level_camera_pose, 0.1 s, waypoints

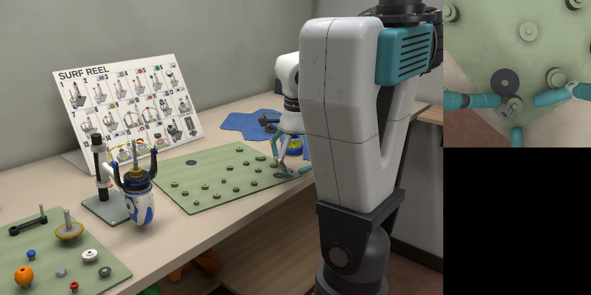R 188 499 948, 0 100 0, 49 0 87, 40, tips 0 -27 168, 23 14 168, -23 13 167. Camera 486, 0 39 92, 100 -1 0
R547625487500600500549500587040t500500500i500500500m500500500

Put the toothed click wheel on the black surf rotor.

R548625488500600500549500587040
